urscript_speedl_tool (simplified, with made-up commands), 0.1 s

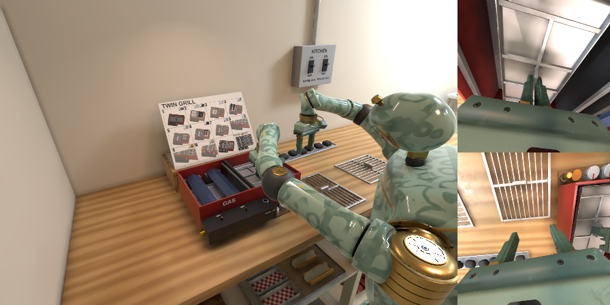R 310 428 913, 0 100 -1, -82 -1 -57, 63. L 111 516 870, -12 96 24, -89 1 -45, 5. Base. Camera 606, -2 43 90, 100 4 0

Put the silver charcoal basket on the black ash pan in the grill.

right: speedl(in_tool([0.000, 0.000, 0.000, 0.00, 0.00, 0.00]), a=5)
right: rq_move(108)
left: speedl(in_tool([0.007, -0.003, 0.032, 0.00, 0.00, 0.00]), a=5)
left: rq_move(254)
set_base([0.000, 0.000, 0.00])
